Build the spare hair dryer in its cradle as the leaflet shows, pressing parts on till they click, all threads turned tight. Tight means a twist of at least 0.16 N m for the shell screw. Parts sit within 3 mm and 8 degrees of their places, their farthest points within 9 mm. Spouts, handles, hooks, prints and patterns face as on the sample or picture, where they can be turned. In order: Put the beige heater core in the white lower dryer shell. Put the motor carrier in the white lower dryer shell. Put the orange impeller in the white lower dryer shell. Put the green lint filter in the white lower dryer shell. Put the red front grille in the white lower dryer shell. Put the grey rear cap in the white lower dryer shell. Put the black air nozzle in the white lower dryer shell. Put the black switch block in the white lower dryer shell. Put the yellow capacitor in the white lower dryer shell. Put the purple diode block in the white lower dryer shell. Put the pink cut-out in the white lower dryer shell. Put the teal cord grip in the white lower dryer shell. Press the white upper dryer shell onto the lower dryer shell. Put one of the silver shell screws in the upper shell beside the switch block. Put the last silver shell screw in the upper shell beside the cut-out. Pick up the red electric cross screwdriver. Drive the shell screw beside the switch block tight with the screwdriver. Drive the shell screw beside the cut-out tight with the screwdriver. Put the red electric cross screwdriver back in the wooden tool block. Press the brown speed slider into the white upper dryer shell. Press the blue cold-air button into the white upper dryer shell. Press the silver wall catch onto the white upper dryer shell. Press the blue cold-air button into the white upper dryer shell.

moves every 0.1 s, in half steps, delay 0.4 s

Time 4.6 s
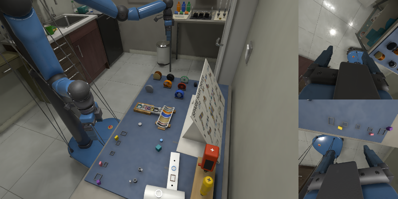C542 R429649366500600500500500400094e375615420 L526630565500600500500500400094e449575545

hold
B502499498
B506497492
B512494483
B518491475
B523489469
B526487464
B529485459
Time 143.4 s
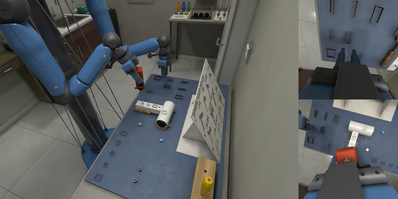C542 R480623424543590504508500400046e394615393 L513656475500600500464500407022e436615490

R498510500
R496512501500498502500
R498512500
R500510498
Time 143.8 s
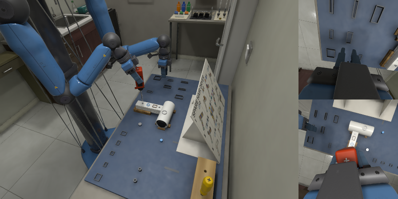C542 R480624424543590504509500400046e394615393 L513656475500600500464500407022e436615490

R500508498
R498508500
R498510500
hold
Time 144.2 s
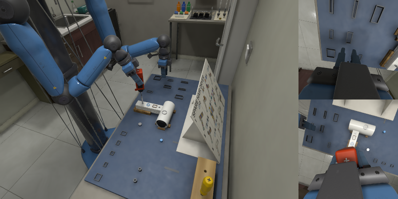C542 R480627424542591504509501400046e393615392 L513656475500600500464500407022e436615490

R500512500
hold
hold
hold
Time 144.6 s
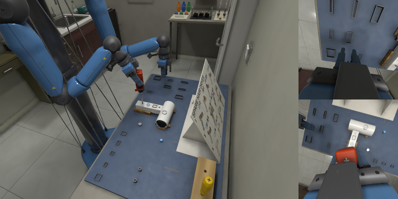C542 R480627424543590504509500400046e392615392 L513656475500600500464500407022e436615490

hold
R500510500
hold
R500510500
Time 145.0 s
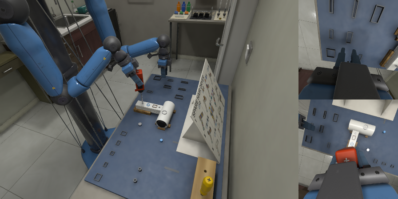C542 R480627424543590504509500400046e392615392 L513656476500600500464500407022e436615490

hold
R500510500
hold
R500510500
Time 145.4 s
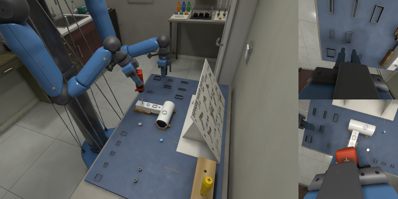C542 R480627424543590504509500400046e392615392 L513656476500600500464500407022e436615490

hold
R500510500
hold
R500512500
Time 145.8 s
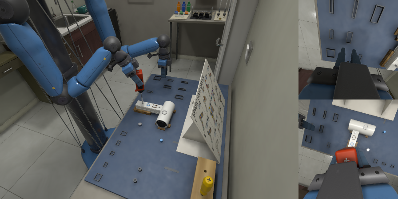C542 R480628424543590504509500400046e392615392 L513656476500600500464500407022e436615490

hold
hold
hold
hold
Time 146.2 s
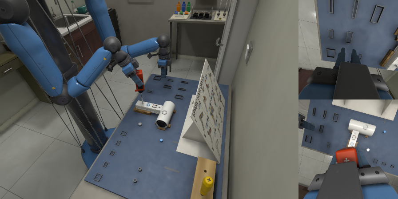C542 R480628424543590504509500400046e392615392 L513656475500600500464500407022e436615490

R500512500
hold
hold
R500512500
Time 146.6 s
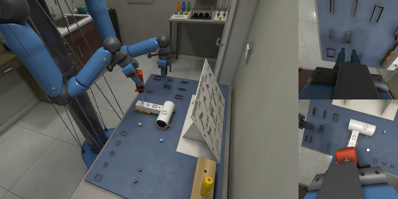C542 R480628424543590504509500400046e392615392 L513656476500600500464500407022e436615490

hold
hold
R500512500
hold
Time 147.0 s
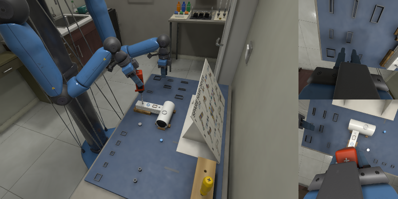C542 R480628424543590504509500400046e392615392 L513656476500600500464500407022e436615490

hold
R502514500502506501500
hold
hold
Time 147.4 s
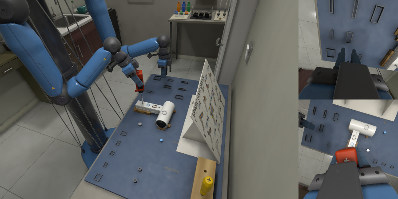C542 R479628424543590505511500401046e392615392 L513656475500600500464500407022e436615490

R502508500
R500502500502504501500
R500500500502494501500
R500500502502484501500
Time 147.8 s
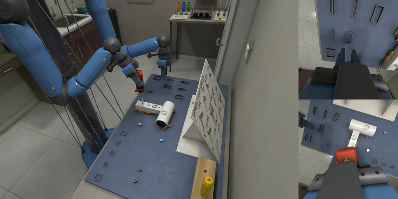C542 R479628424543590505512500401046e392615392 L513656475500600500464500407022e436615490

R499496502502486500500
R499490502
R500484502
R501480498500500500500
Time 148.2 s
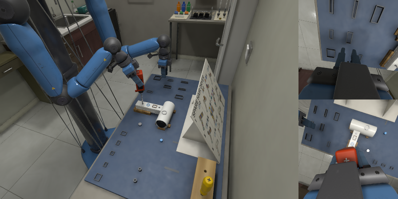C542 R480628424542591507515501401046e392615392 L513656475500600500464500407022e436615490

R505478478500504500500
R510476456500508500500
R522478423498510500500
R529484392499512502500
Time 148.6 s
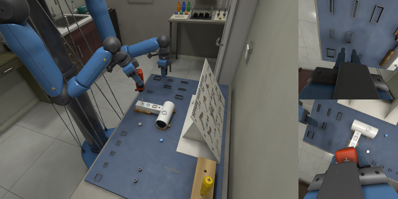C542 R480626424542590510520501402046e392615392 L513656475500600500464500407022e436615490

R532488379500514502500
R534490377500516500500
R534488378498516500500
R532490379498516500500
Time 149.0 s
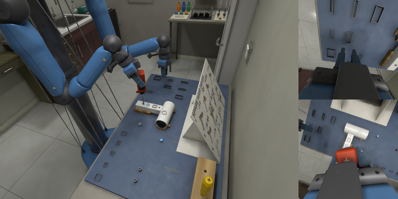C542 R484622411542591507514501401046e395615392 L513656476500600500464500407022e436615490

R532490379498516500500
R534490378498516500500
R539488379498516500500
R543488380498514499500
